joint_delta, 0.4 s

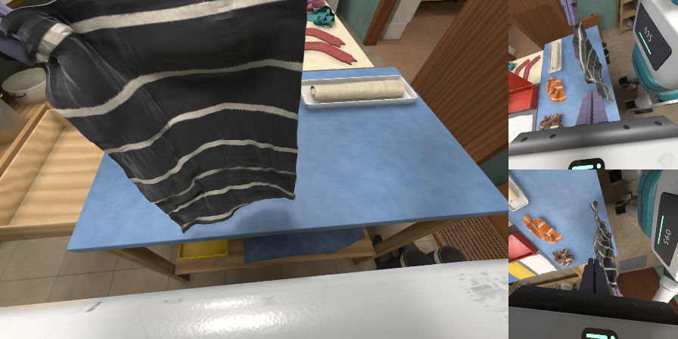R joints 114 30 -52 100 117 -105 -154, 350 -52 1218, 17 43 -89, -88 47 6, 2. L joints 119 67 -72 113 136 -88 -32, 336 162 1173, 12 -61 -78, -99 2 -17, 2. Torso joints 296. Base. Head -5 56. Camera 141 -7 1252, 56 -5 -83, -9 -100 0

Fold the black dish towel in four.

R495523525555518500502499 L576446514478479419596503 B500500500
